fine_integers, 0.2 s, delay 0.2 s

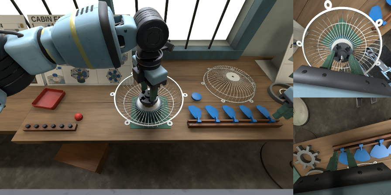R 440 -479 856, -5 0 -100, 1 100 0, 26. L 495 -6 918, 0 0 -100, -85 -53 0, 44. Base. Head 0 52. Camera 203 0 1262, 62 0 -79, 0 -100 0
44009,-47874,85597,-94,-30923,-14,2585,49492,-640,91783,27457,-15240,-14,4414,0,0,0,-1,9079

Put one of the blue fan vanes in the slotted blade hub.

44596,-47980,82467,-41,-30917,-11,2582,49563,1102,95529,27820,-14667,128,4414,-11,-12,1,1,9076
